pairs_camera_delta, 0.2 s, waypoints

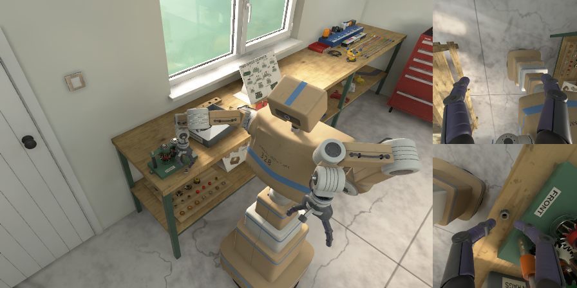R -172 116 1519, 0 75 66, -93 -24 27, 32, tips 0 -25 146, 0 24 146. L 298 270 881, 0 75 66, -68 -49 55, 126, tips 0 75 146, 0 -74 147. Base. Camera 1151, 0 -75 -66

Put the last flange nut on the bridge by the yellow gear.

R: position x=+0 y=+6 z=+7 rotation rx=+0.5 ry=-0.3 rz=-0.4 grip=-1 thumb thumb_x=+0 thumb_y=+0 thumb_z=+0 index index_x=+0 index_y=+0 index_z=+0 | L: position x=+0 y=+0 z=+0 rotation rx=+0.0 ry=+0.0 rz=-0.1
